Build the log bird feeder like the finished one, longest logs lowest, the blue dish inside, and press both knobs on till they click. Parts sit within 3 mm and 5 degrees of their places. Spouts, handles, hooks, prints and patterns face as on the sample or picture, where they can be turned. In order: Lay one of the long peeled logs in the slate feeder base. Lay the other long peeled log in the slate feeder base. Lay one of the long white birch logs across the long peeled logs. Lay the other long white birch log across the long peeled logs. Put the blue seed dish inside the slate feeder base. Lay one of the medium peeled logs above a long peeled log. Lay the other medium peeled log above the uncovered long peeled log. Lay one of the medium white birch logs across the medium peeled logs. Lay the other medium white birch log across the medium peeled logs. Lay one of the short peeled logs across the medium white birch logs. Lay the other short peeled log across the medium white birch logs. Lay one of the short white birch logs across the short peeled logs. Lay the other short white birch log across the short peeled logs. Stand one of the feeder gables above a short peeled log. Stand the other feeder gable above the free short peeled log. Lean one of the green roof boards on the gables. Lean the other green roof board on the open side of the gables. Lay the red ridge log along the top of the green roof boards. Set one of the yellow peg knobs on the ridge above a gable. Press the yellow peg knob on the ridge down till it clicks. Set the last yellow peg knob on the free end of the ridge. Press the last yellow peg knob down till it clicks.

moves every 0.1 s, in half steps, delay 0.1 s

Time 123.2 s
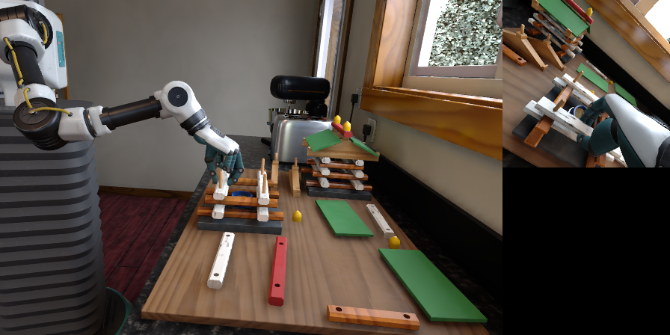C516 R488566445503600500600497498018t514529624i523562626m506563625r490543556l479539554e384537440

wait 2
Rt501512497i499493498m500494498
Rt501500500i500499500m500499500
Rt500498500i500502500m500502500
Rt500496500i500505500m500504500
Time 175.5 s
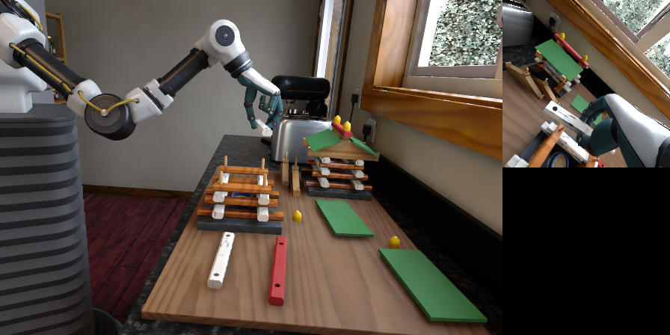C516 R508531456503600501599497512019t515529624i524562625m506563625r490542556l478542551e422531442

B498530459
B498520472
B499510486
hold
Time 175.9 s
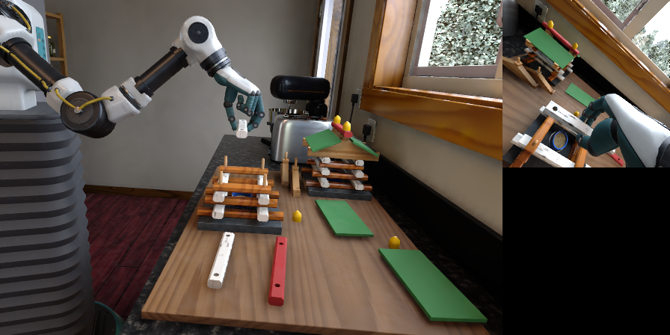C516 R498531448503600500600497501019t515529624i524562625m506563625r490542556l478542551e409531442

hold
hold
hold
hold
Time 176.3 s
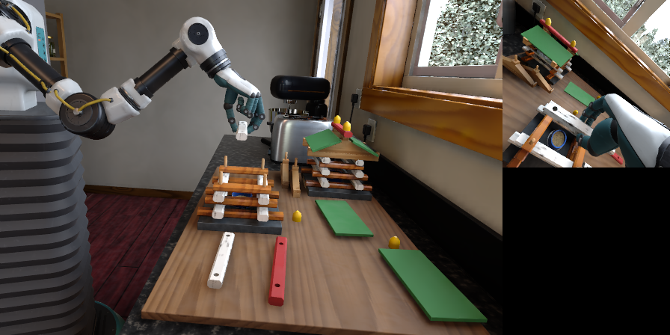C516 R498532446502600501600498501019t515529624i524562625m506563625r490542556l478542551e408531443

hold
hold
hold
hold
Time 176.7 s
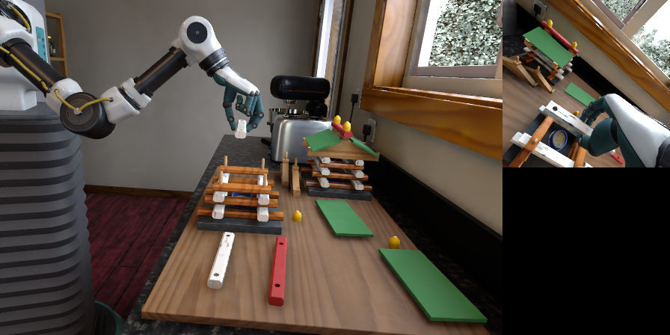C516 R498532448502600500600498501019t515529624i524562625m506563625r490542556l478542551e408531443

hold
R498498501
R507504501
R521516498
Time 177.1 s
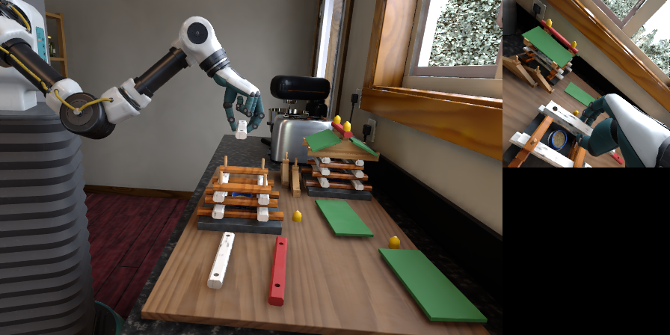C516 R498532447502600500600498501019t515529624i524562625m506563625r490542556l478542551e408531443

R540532495
R551546494
R555554494500502500500
R549552495
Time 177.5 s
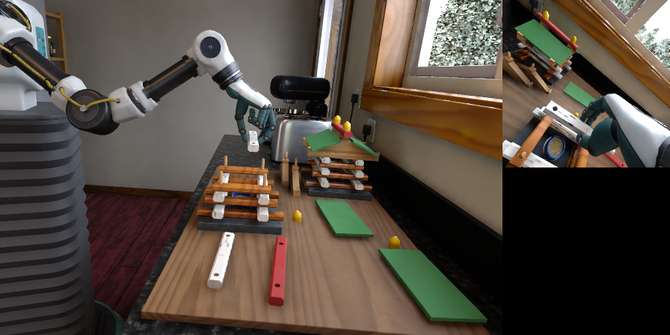C516 R507540446502600501600498501019t515529624i524562625m506563625r490542556l478542551e410529446

R532546497
R515534499
R504516498
R498504501
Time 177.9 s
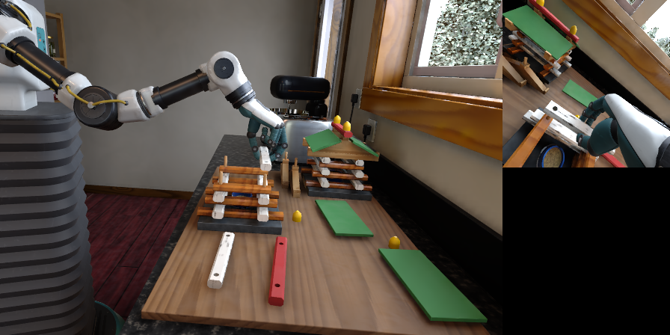C516 R513549445502600501600498500019t516529624i524562625m506563625r490542556l478542551e413527449

R496498502499500498500
R496496502
hold
Rt502523492i497487496l501498502
hold
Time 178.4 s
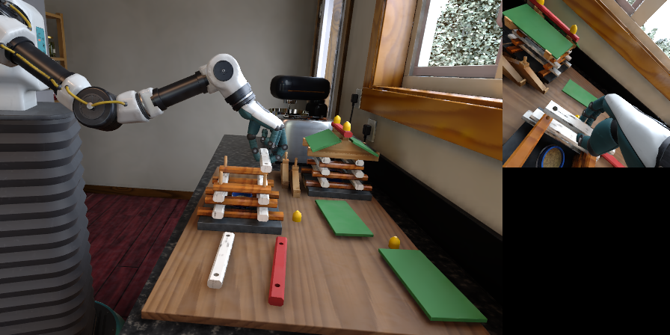C516 R513549445503600500600497500019t516529624i524562625m506563625r490542556l478542551e412527449

hold
Rl501499502
Rl501499502
Rl501499502
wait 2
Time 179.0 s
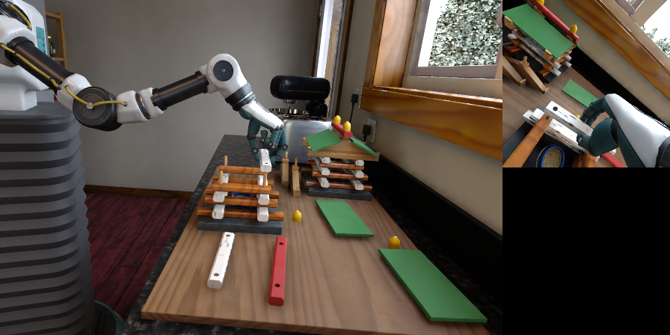C516 R513549445502600500600498500019t515529624i523563626m506563625r490543556l479539554e412527449

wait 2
R496500502502500499500
R497502499504500500500
R497506499
R497506499
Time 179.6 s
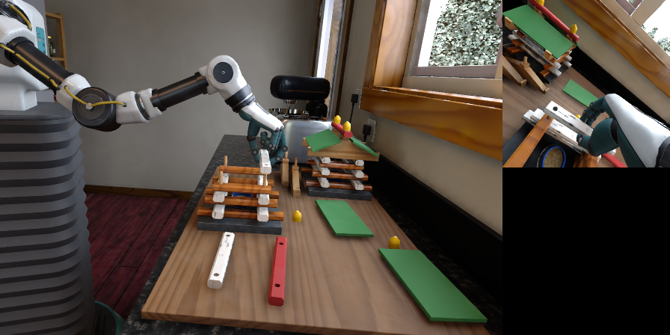C516 R513550445502600502600498500019t515529624i523563626m506563625r490543556l479539554e412528449

R496510502
R496510502
hold
hold
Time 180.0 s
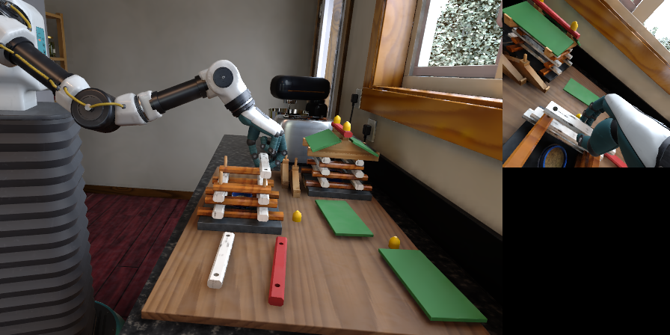C516 R513553445502600502600498500019t515529624i523563626m506563625r490543556l479539554e411528449

hold
R496508502
R496522502
R496528502
R498520501
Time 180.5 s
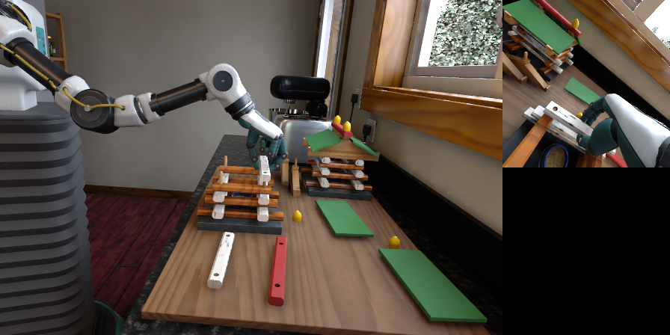C516 R513555445502600502600498500019t515529624i523563626m506563625r490543556l479539554e411529449

R496512502
hold
hold
hold
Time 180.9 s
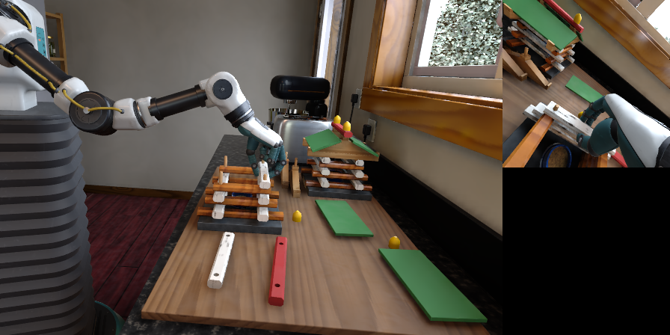C516 R513559445503600502600497500019t515529624i523563626m506563625r490543556l479539554e410530449

Rt502517495i499490497m500492497l500499500
Rt501506499i500497499m500497499
Rt500499500i500501500m500501500l500501500
Rt500497500i500503500m500503500l500501500
Rt500495500i499505500m500505500
Rt500495500i500508500m500507500r500500503l500500502
Rt500497500i500505500m500504501r500499504l501500504
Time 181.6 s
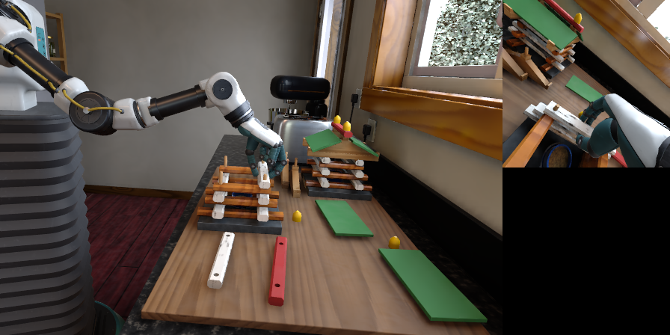C516 R513559445502600502600498500025t515526625i523566626m506566625r490543556l478539554e410530449

Rr500498507
R498492501r500499504l501500503
R498478501r500501503
R496460497r500500502l500500502
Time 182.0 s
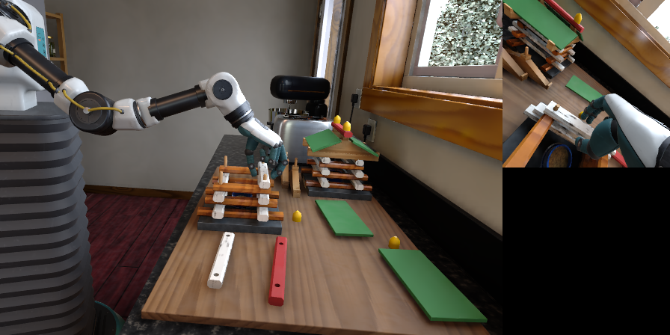C516 R513559445502600502600498500033t515523625i523571626m506570626r490541562l479539558e410530449

R491440482
R482432460500502500500r500500502
R470446423500504500500r500500502
R459474393498504501500
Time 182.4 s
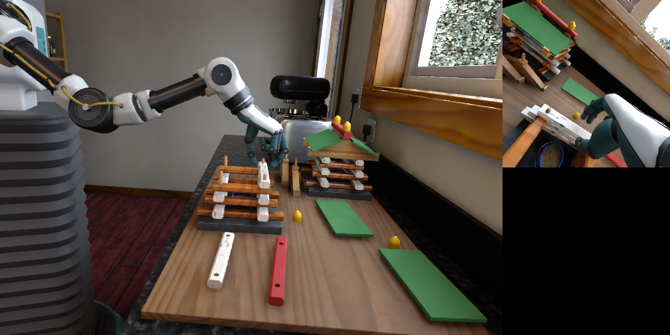C516 R512549441503600502600497500033t515523625i523571626m506570626r490541564l479539560e411528445

R452504376498504501500r500499501
R454522375497504499500
R455538381500504500500
R458546387500504500500
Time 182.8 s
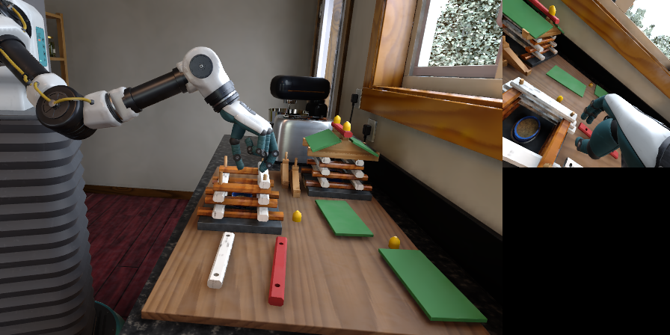C516 R504549418502600501600498497033t515523625i523571626m506570626r490541566l479539560e403527426

R459556393498504501500
R462564403497504499500
R469570422
R477568442
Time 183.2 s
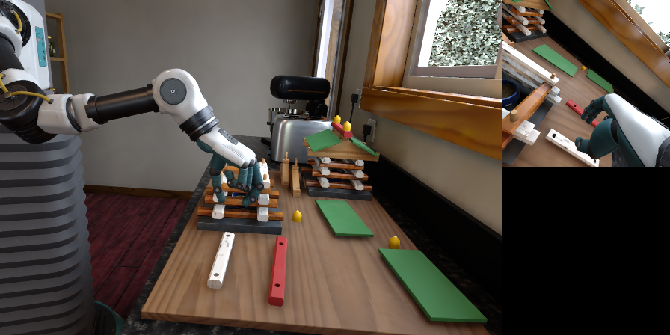C516 R497560396502600500600498495033t515523625i523571626m506570626r490540566l479539560e393525411

R487556471500502500500
R493542490
R497522504
hold
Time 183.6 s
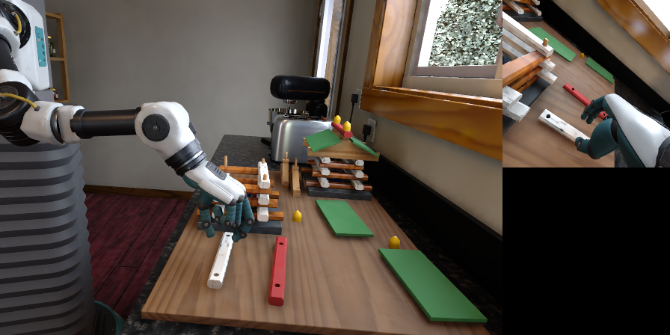C516 R494572388502600501600498493033t515523625i523571626m506570626r490540566l479539560e391526410

hold
hold
R496510502
R495524503
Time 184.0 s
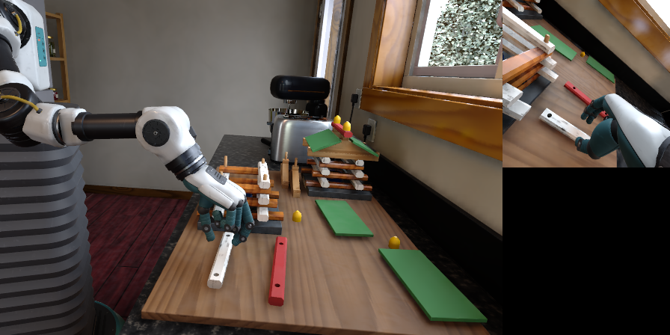C516 R494574388502600500600498493033t515523625i523571626m506570626r490540566l479539560e391527410

R496534505
R497532504497500499500
R499528503
R496522502
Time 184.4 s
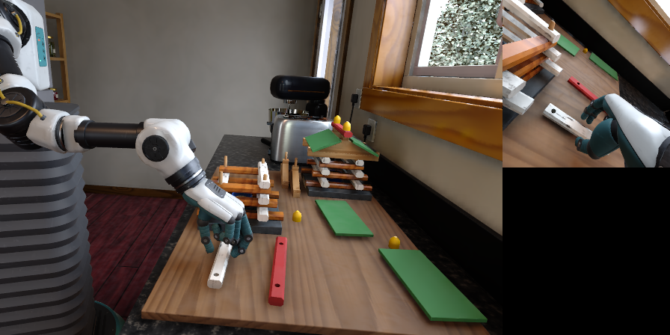C516 R494581388502600499600498493033t515523625i523571626m506570626r490540566l479539560e391529413

R496510502
hold
hold
Rt500506500i501494500m500494500
hold
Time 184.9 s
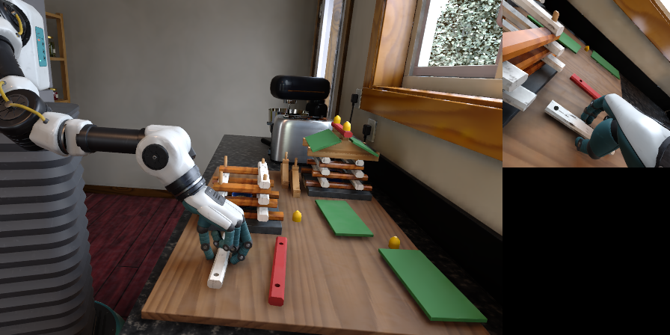C516 R494583388502600499600497493033t515523625i523571626m506570626r490540566l479539560e392530414

Ri500494500m500494500
Rt500505500i500493500m500494500
Rt500501500i500494500m500498500
Rt500502499i500498499m500498499
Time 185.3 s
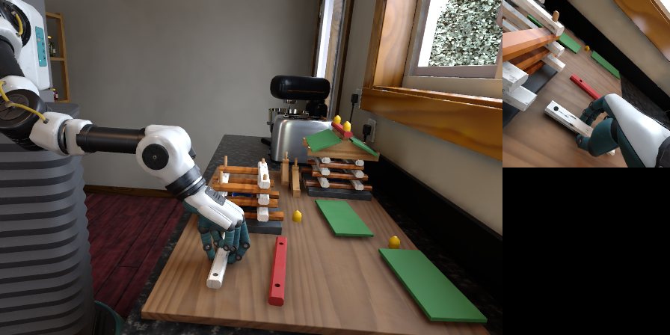C516 R494583388502600499600497493022t515527625i524564626m507564626r490540566l479539560e392530414

Rt501511497i499496498m499495497r500500499l500500499
Rt502521494i498492497m499491496r500500497l501500497
R496494502t503525491i498489496m499489495
R496482502t503524492r500500497
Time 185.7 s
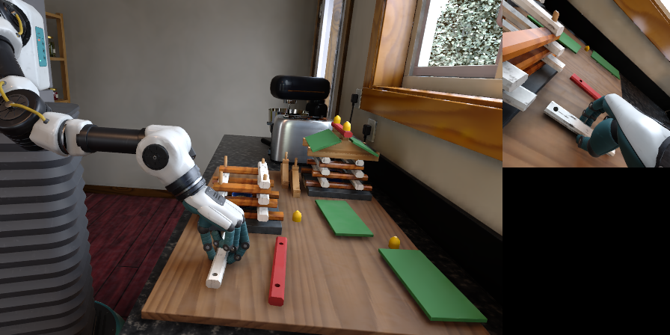C516 R494583388502600499600498493020t515528624i524562625m506562625r490540565l479539559e392530414

R499466503i498488496m500488495r500500497l501500497
R506448504
R514436506t502523492r500500497
R523416518r500500497l500500498
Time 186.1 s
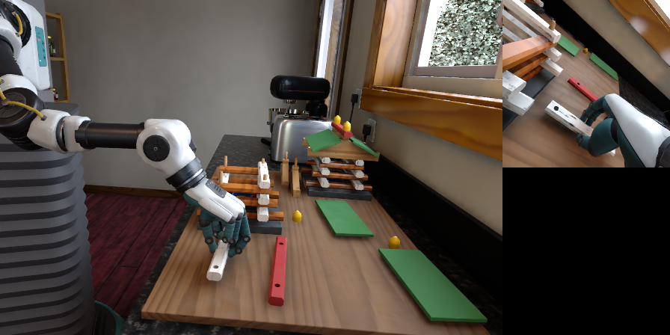C516 R494579388502600499600497493019t515529624i524563625m507562625r491540561l480539555e391529413

R525402532500498500500
R521396554
R511400575500496500500r499501498l500501498
R498414598
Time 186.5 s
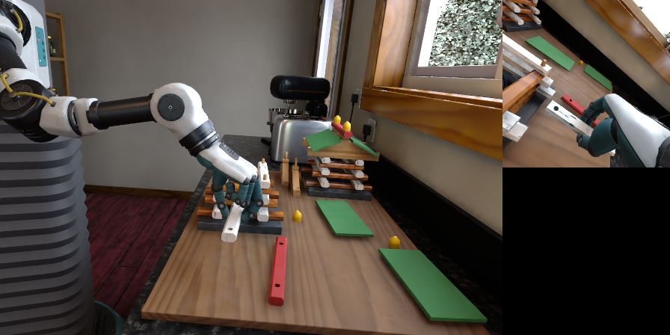C516 R499561394503600499600497494019t515529624i523562625m507562625r491540559l479539553e396525414

R486430608500496500500
R475450618500496500500
R467464620500496500500r500502499l500501499
R462480623501496502500
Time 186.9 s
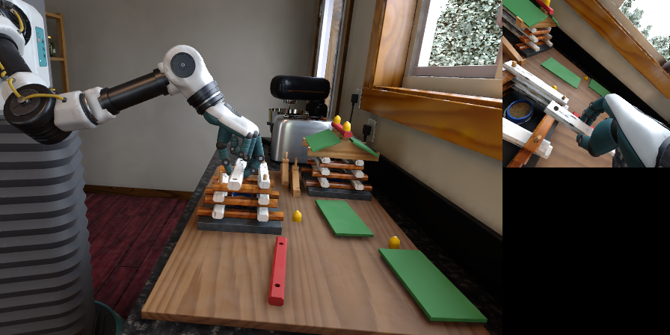C516 R498547414503600499600497497019t515529624i523562625m507562625r490541557l479540552e397528418

R461490617501496502500
R461502605501496502500
R468508586500496500500
R478516554
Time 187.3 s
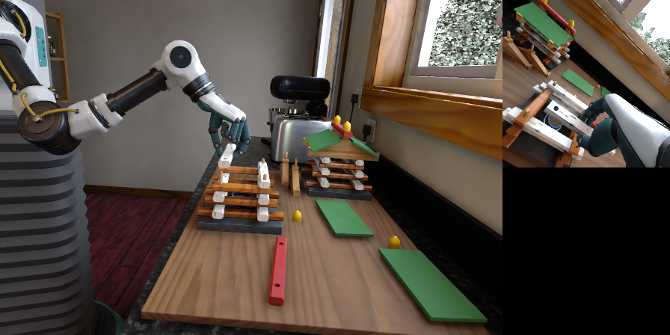C516 R490545437503600499600497499019t515529624i523562625m507562625r490543556l478541551e396537428

R488518529
R492514511
hold
hold
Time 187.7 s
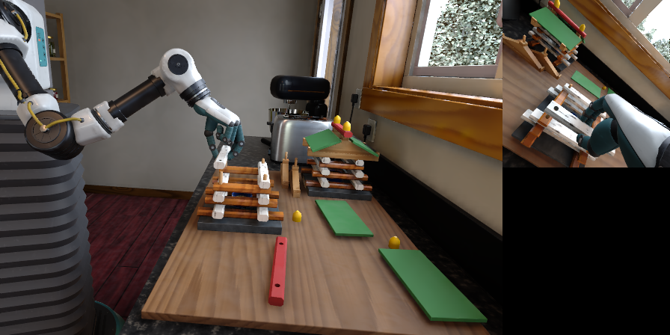C516 R488549445503600499600497500019t515529624i523562625m507562625r490543556l478541551e394541433

R499494503
hold
Rl501499502
hold
